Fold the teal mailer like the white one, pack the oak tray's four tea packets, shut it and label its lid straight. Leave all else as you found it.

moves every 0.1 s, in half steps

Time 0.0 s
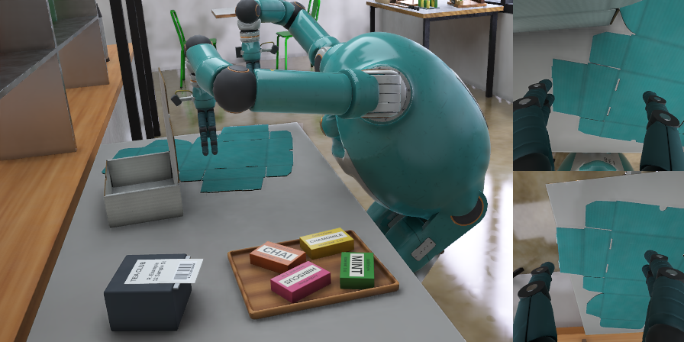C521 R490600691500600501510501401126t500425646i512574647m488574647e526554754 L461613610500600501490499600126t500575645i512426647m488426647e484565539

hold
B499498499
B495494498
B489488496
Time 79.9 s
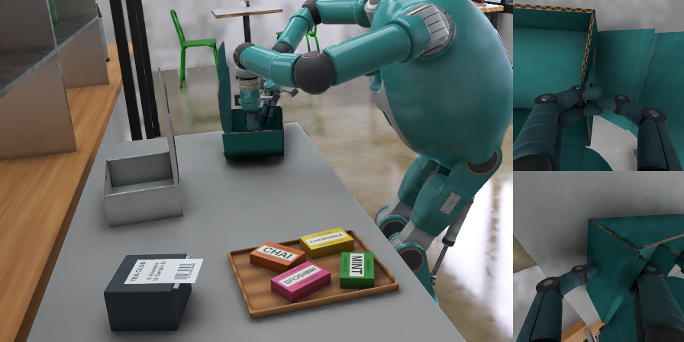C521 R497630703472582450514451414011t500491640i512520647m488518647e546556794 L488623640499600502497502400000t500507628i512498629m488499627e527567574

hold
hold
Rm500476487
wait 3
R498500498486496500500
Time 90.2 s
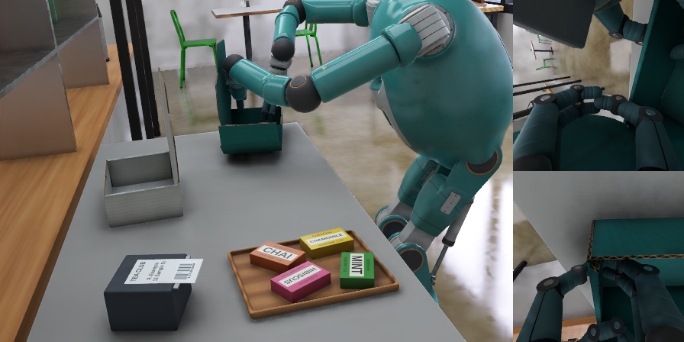C521 R497630702469595496498495400007t500488643i512513644m488511645e529552775 L479612714502562579498579439000t500503627i512496630m488496630e523586608

L501544496i500501500
L501550496t500504502
L501554494
L499558492i500501500m500501500
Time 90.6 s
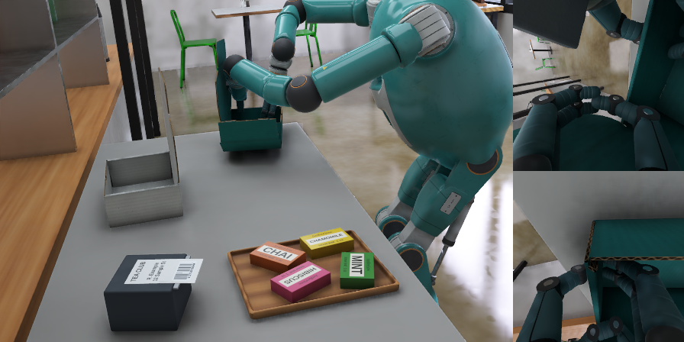C521 R497630703469595496498496400007t500487643i512512645m488511645e529552775 L479613714501562578497578438000t500500627i512494631m488494631e523586608

L499558492t500507502
R496502501500500500500 L496502501500500500500m500501500
L496502501t500510503i500501500m500500501
Rt500515494i500490497m500483492 Lt500508502i500498500m500498500
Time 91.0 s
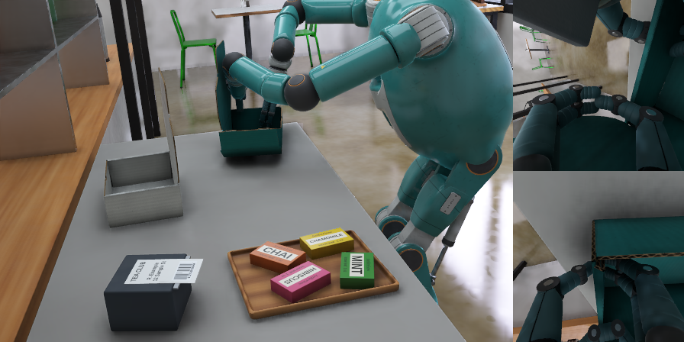C521 R496630702470595496498496400006t500489642i512512645m488511645e529552775 L479612714501564577497577436000t500504627i512495631m488494631e522585608

Lt500506502i500497500m500497500
Lt500506502
Lt500506503m500499500
L500514498503502496500t500506503
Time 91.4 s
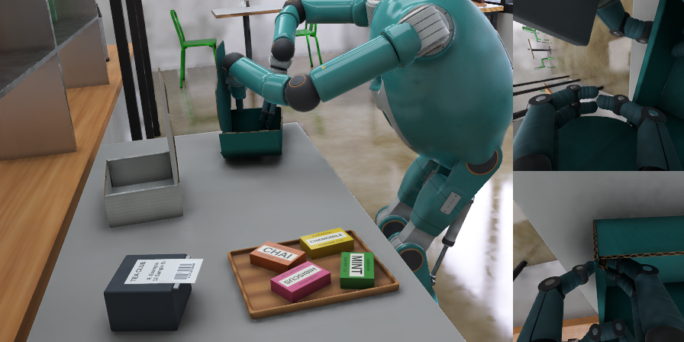C521 R496630703469595496498496400006t500490643i512513645m488512646e529552775 L479612714501563578497578437000t500506628i512492631m488492631e522586608

L502514498505502497500t500506504
L503516496505502497500t500507504
Lt500507504
L504518499503502496500t500508504
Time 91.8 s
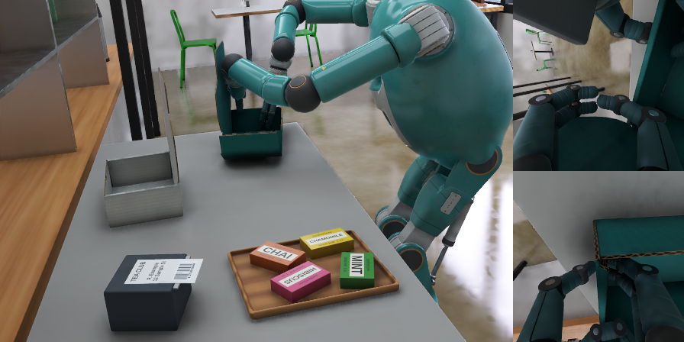C521 R496630703469595496498496400006t500490643i512513645m488512646e529552775 L479611713502561579497579439000t500507628i512492631m488492631e522586608

L504522499
L504528499503500496500t500508504
L505534497t500509504
L505542497
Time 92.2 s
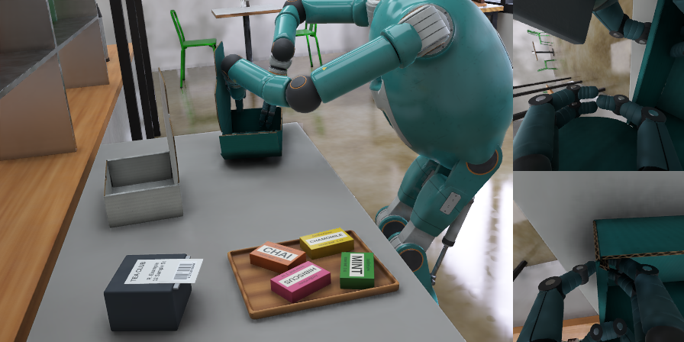C521 R496630703469595496498496400005t500490642i512513645m488512646e529552775 L479612713503561579497579439000t500506627i512492631m488492631e523587608

L505548497t500511505
L505552497t500513507
L505556497t500515508
Rt500514493i500489496m500480491 L505558497t500517509
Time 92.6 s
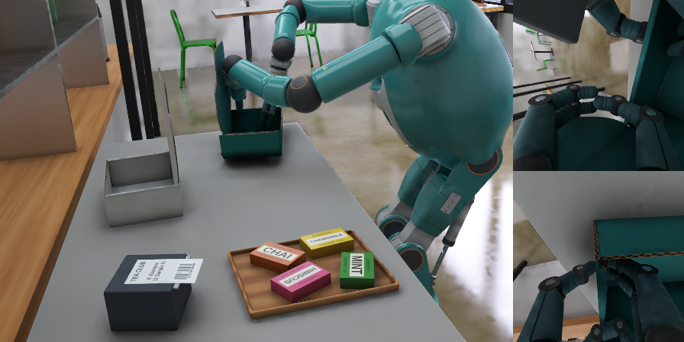C521 R497630703469595497498496400005t500490642i512513645m488512646e529552775 L479612713502562579496579439000t500502625i512491631m488491631e523587608

L504560499t500519510
R496502501 L496504501500500500500t500521510
Lt500523511
Lt500520508
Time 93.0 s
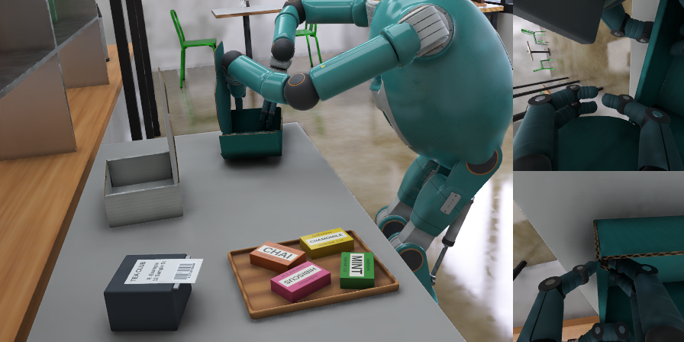C521 R496630703469595496498495400004t500490642i512512645m488512646e529552775 L479611714502563577496577437005t500514632i512491631m488491631e522585609

Lt500513504
Lt500510503
L497522493t500508502
L497530493t500507502
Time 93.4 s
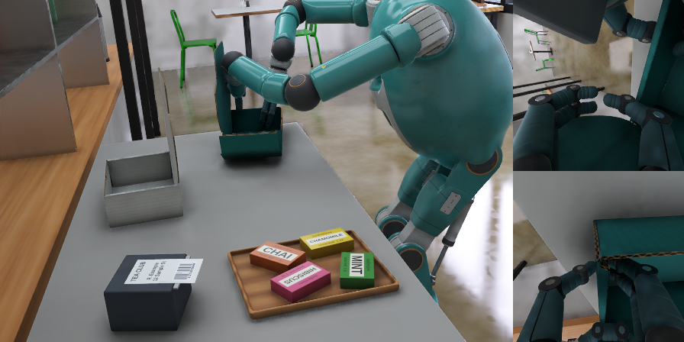C521 R496630703469595496498496400004t500490642i512512645m488512646e529552775 L479610714502562578496578438006t500515632i512491631m488491631e522586609

L497538493t500506502
L497544493t500505502
L497546495t500506503
hold
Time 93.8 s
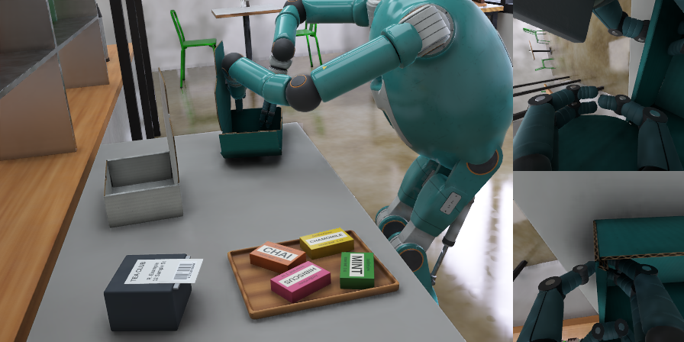C521 R497630703469595497498496400004t500490642i512512645m488511646e529552775 L478612713501563578496578437000t500507628i512491631m488491631e522586609

hold
hold
Rt500515493i500490497 L498538498t500513507
L498540498t500514507
L498546500
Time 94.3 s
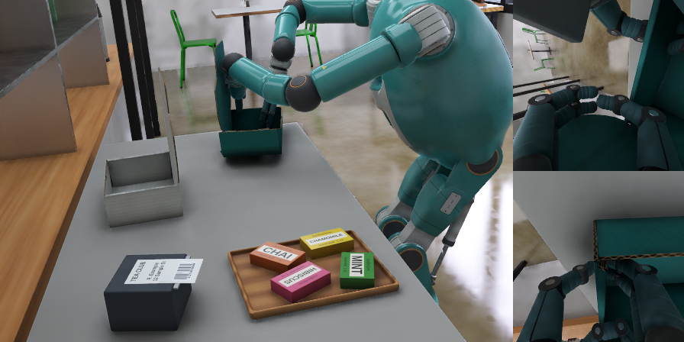C521 R497630703469595496498496400004t500490643i512512646m488511646e529552775 L478612713501563578496578437000t500506628i512491631m488491631e522586609

L498550500t500515508
L498556500t500516508
L498558500t500518509
R496504501t500517491i500492497m500483491 L494504501500500500500t500520509
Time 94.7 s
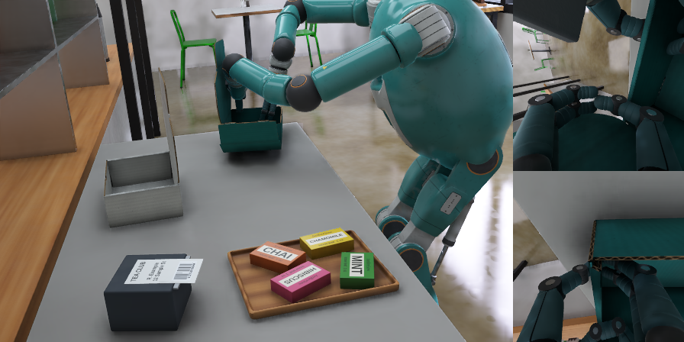C521 R497630703469595497498496400004t500489643i512511646m488510646e529552775 L479612714501563578496578437000t500503626i512491631m488491631e522586609

L494502499t500523510
R496502501 Lt500519507
Lt500511503
Lt500508502
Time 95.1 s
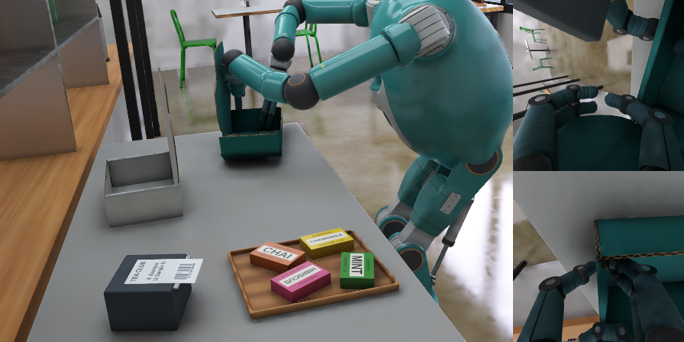C521 R496630703469595496498495400004t500491642i512512646m488511646e529552775 L478610714500564577495577436009t500517633i512491631m488491631e522585609

Lt500505502
L499524496t500503501
L499528496t500502501
L498532498t500501501
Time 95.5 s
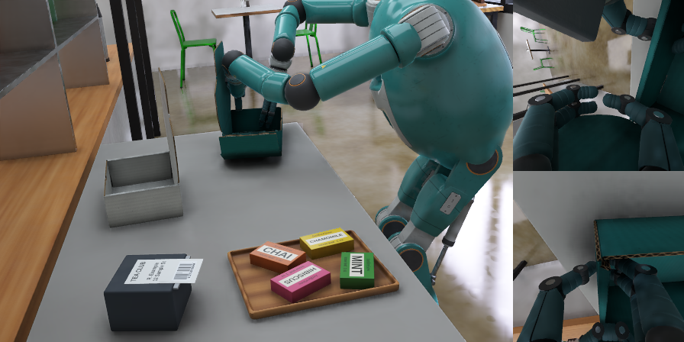C521 R496630703469595496498496400004t500491642i512512646m488511646e529552775 L478611714500564577495577436005t500514631i512491631m488491631e522585609

L498536498t500502501
L498540500t500503502
L498542500t500505503
R496504499 L498544498
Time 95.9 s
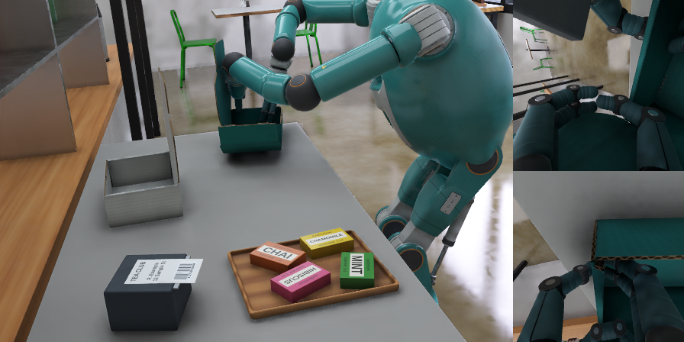C521 R496630703469595497498496400004t500490642i512512646m488511646e529552775 L478612714500564577495577436000t500505627i512491631m488491631e522586609

R496508499 L498546498
R496510497 L498544498t500512507
R496512497 Lt500515508
R496514497 L498542498t500517509
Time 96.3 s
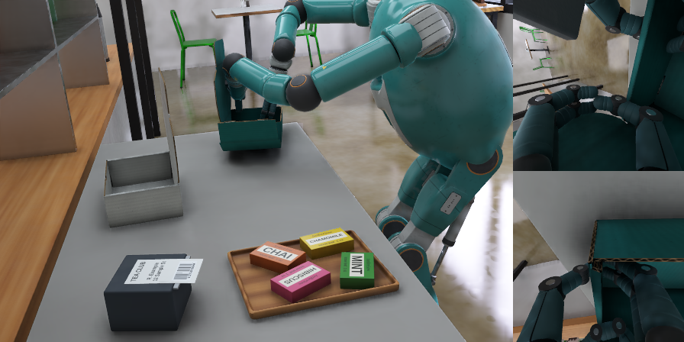C521 R496630703469595496498496400004t500490642i512512646m488511646e529552775 L478613714499564577495577436000t500503626i512491631m488491631e522586610

R496516497 Lt500518509
R496518497 Lt500520509
Lt500521510
Lt500522510
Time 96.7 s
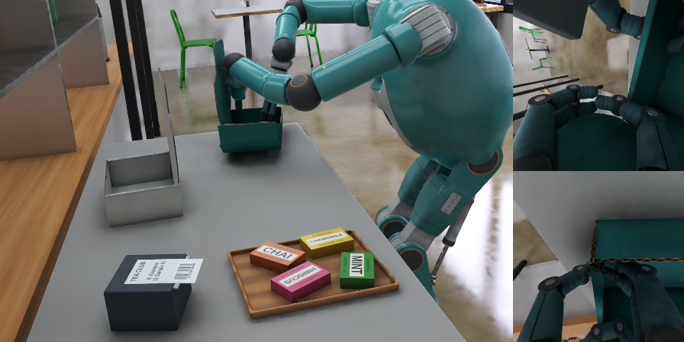C521 R496630703468595496498495400003t500491642i512512645m488511646e529552775 L478612714499564577495577436000t500505627i512491631m488491631e522586610

Lt500522510
Lt500522509
Lt500522509
Lt500522509
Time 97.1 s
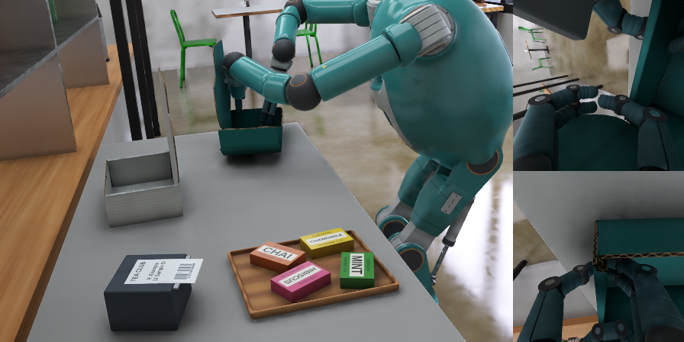C521 R496630703468595496498496400003t500491641i512512646m488511646e529552775 L478612714499564576495576436000t500508629i512491631m488491631e522586610

Lt500521508
hold
L498550500t500519507
Rt500509496i500494498m500487495 L498554500t500518507
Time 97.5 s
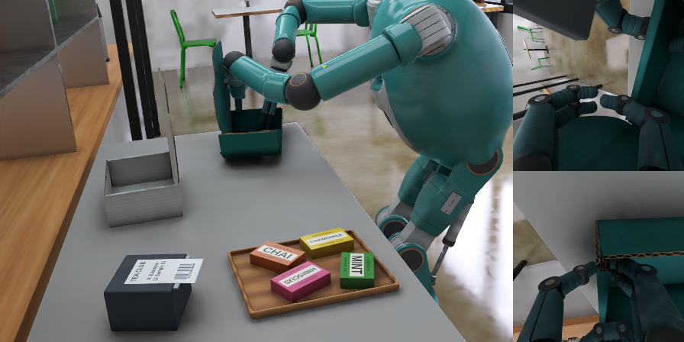C521 R496630703468595496498496400003t500492641i512512646m488512646e529552775 L478612714499565576495576435002t500510629i512491631m488491631e522585609

Rt500502499i500498500m500497499 Lt500517507
Rt500499500i500501500m500501500
R494504501t500498501i500502500m500502500 L494504501500500500500
Rt500497501i500503500m500503500 Lt500516506
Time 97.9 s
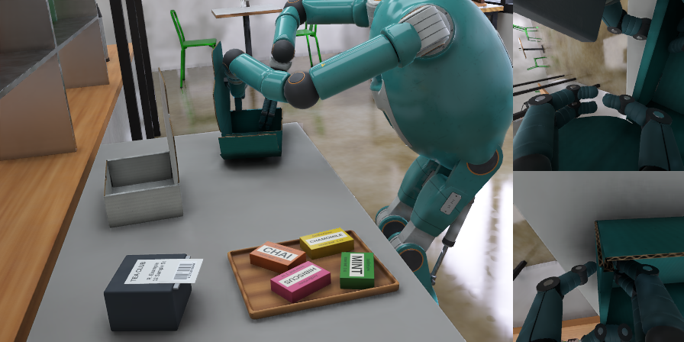C521 R496631703469595496498495400008t500489642i512515646m488514647e529553775 L477611714498567574495574433009t500518633i512491631m488491631e521584610

Lt500512504
Rt500499500 Lt500505502
Rt500501499m500500499 Lt500503501
R500504502500500500500 L498512498t500501501
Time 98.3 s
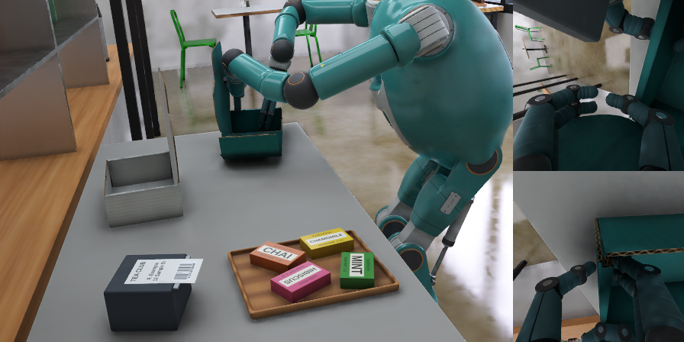C521 R496631703469595496498496400010t500488641i512516646m488516646e529552775 L477611714498566575494575434010t500518633i512491631m488491631e522584610

Rt500498501i500502500m500502500 L501484496496500499500t500499500
R500502500 L501450492490500503500t500498500
Ri500501500m500502500 L504438474485500506500t500494498
Rt500495503i500498500m500498500 L510458447483500506500t500493497
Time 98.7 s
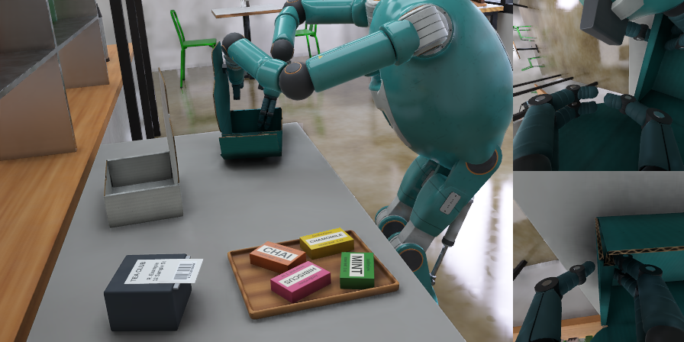C521 R495630703469595496498495400014t500486643i512518646m488518646e529552775 L478602710496572569493569428006t500515632i512491631m488491631e519578608

Rt500498503i500496500m500496500 L512476427483500504500t500494497
Rt500500502i500496500 L514486415483498504500t500496498e503474434
Rt500503501i500496500m500496500 L514492413483498506500
Rt500504500i500495500m500495500 L514494413481500505500
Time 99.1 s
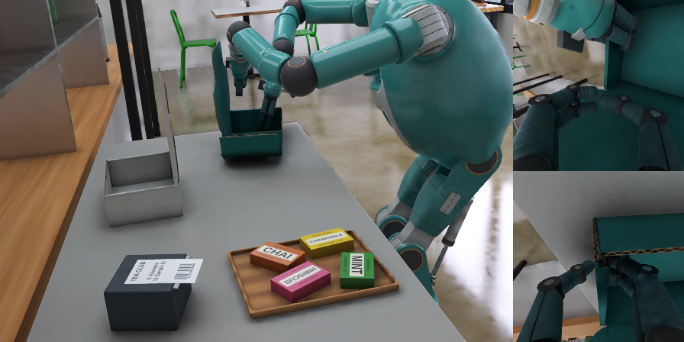C521 R496631703469595496498495400011t500486645i512514646m488513647e529552775 L481599691492580559491559420001t500510630i512491631m488491631e520572595

Rt500501500i500499500m500499500 L515494411481500503500
Rt500505497i500496498m500496498 L514490413481500503500
Rt500511494i500492496m500492496 L514492413481500505500
Rt500514493i500490495m500490495 L514492417483500506500
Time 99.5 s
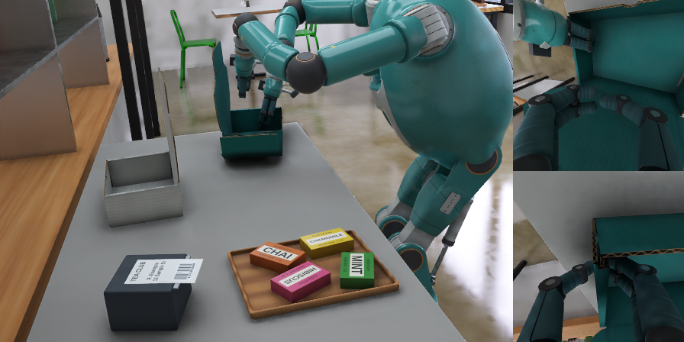C521 R496631703469595496498495400005t500489644i512511645m488511645e529552775 L483597672488587548489547412001t500510630i512491631m488491631e523568582

Rt500514493i500489495m500489495 L510496443488500502500
R500502500t500516492i500488495m500488495 L503500476
Ri500488495m500487495 L500502498
Rt500517492i500487495 L500502502500500500500
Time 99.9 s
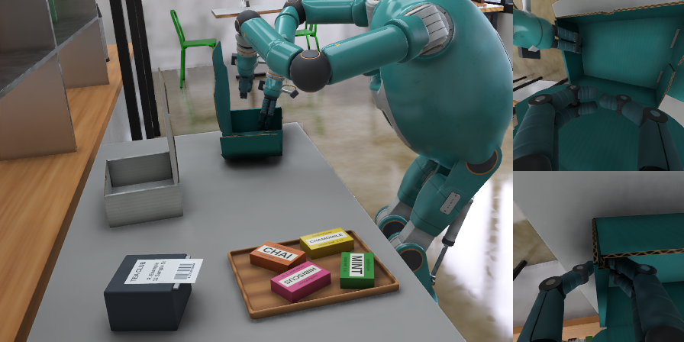C521 R495631703469595496498495400004t500489643i512510645m488510645e529552775 L484596667487589544489543411001t500510630i512491631m488491631e525566577

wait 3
Rt500515493
R502502502
Rt500514493i500488495m500488495 L500502500
R502502502i500489495
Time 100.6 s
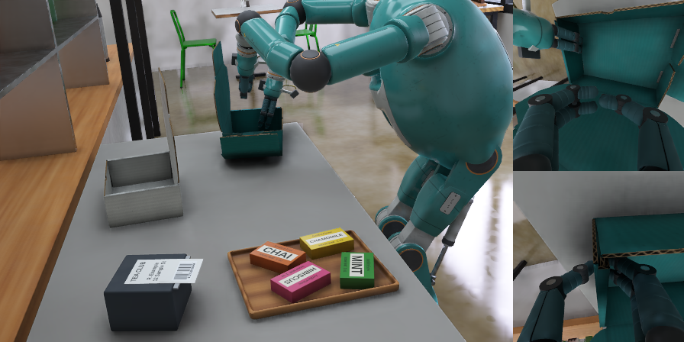C521 R496631703469595496498495400004t500489644i512510645m488510645e529552775 L484596667487589545489543411001t500510630i512491631m488491631e525566577

Rm500489495
hold
Rt500513494 Lt500501501i500499501m500499501
Lt500512510i500491508m500491508
Lt500532518i500465518m500465518
Lt500553515i500445515m500445515
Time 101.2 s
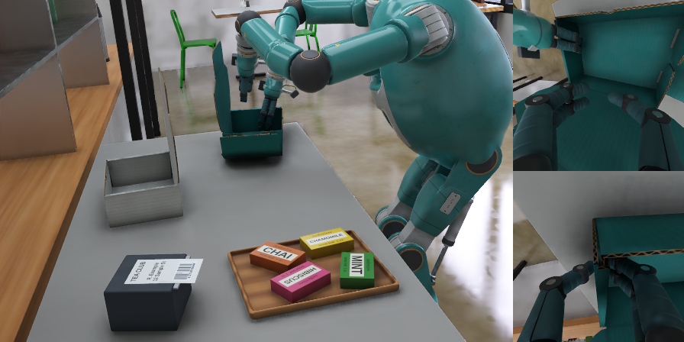C521 R496631703469595496498495400004t500489644i512511645m488510645e529552775 L484596667487589545489543411043t500531645i512470646m488470646e525566577

Lt500551505i500448506m500448506
hold
Lt500516497i500485497m500485497
hold
